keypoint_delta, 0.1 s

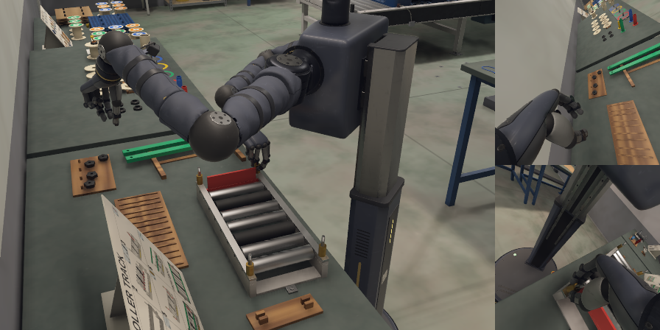R 19 747 1345, 0 100 -2, 76 -1 -65, 11, tips 14 32 124, 24 56 125, 6 59 125, -10 42 58, -21 41 53. L -341 494 1136, 0 100 0, 68 0 -74, 27, tips 15 -26 125, 24 -68 126, 6 -68 125, -10 -40 66, -21 -39 59. Base. Camera 830, -1 49 87, 100 2 0

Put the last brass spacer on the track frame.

R500500500508499493491500507t500503500i500498499m500498499r500500500l500500500 L500500500503500496497500503t500500500r500500500l500500500 B500500500
